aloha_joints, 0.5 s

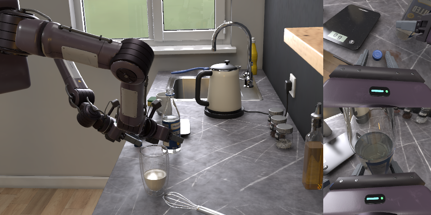R joints 73 51 -130 99 26 -43 -87, 571 -227 54, 85 6 -53, 7 -100 0, 65. L joints 75 4 -133 88 -1 -56 -56, 503 -93 24, 75 -31 -59, -38 -92 0, 50. Torso joints 892. Camera -281 -1250 621, 59 74 -32, 78 -63 -4
[1.304, 0.069, -2.323, 1.530, -0.024, -0.985, -0.984, 0.46, 1.268, 0.889, -2.277, 1.732, 0.460, -0.745, -1.512, 0.59, 0.892]

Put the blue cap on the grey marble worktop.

[1.401, 0.231, -2.227, 1.907, -0.136, -1.176, -0.986, 0.46, 1.162, 0.984, -2.096, 1.746, 0.406, -0.830, -1.506, 0.50, 0.892]
